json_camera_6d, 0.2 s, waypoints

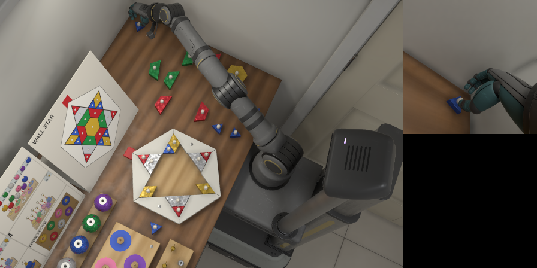R -224 -401 1650, -25 23 94, -72 -69 -3, 25, tips 13 21 104, 20 58 105, 5 58 105. Base. Camera 1461, 11 -36 -93
{"arm": {"position": [-0.224, -0.401, 1.650], "rotation": [-0.643, 0.687, -0.337, -0.723, -0.690, -0.028], "gripper": 0.025, "thumb": [0.013, 0.021, 0.104], "index": [0.020, 0.058, 0.105], "middle": [0.005, 0.058, 0.105]}, "base": [0.000, 0.000, 0.000]}

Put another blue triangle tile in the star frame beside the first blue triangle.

{"arm": {"position": [-0.222, -0.395, 1.666], "rotation": [-0.643, 0.688, -0.337, -0.723, -0.690, -0.029], "gripper": 0.016, "thumb": [0.013, 0.024, 0.104], "index": [0.020, 0.054, 0.105], "middle": [0.006, 0.051, 0.105]}, "base": [0.000, 0.000, 0.000]}
